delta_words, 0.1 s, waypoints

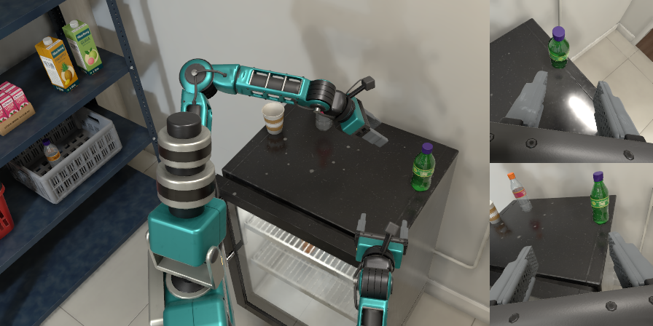R 214 1028 771, 26 29 92, 96 3 -28, 83. L 234 943 998, 69 72 9, 8 5 -100, 55. Camera 1230, -8 71 70, 99 11 0

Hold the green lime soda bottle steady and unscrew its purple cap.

R right 13 down 42 away 48 tipaway 1 cw 4 tipright 1 L right 65 down 35 away 21 tipnear 2 ccw 4 tipleft 6 close 4
